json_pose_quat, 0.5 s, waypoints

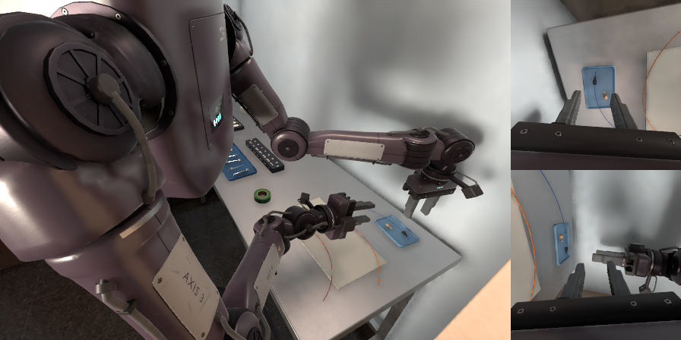R 462 139 928, 88 44 -20, 11 22 97, 33. L 608 175 908, -1 1 -100, -95 -31 0, 44. Base. Camera 242 -362 1407, -12 81 -58, 99 13 -3
{"right": {"position": [0.462, 0.139, 0.928], "rotation": [0.371, 0.356, 0.687, 0.514], "gripper": 0.033}, "left": {"position": [0.608, 0.175, 0.908], "rotation": [0.002, -0.810, 0.587, 0.006], "gripper": 0.044}, "base": [0.000, 0.000, 0.000]}

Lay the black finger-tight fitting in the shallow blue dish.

{"done": true}
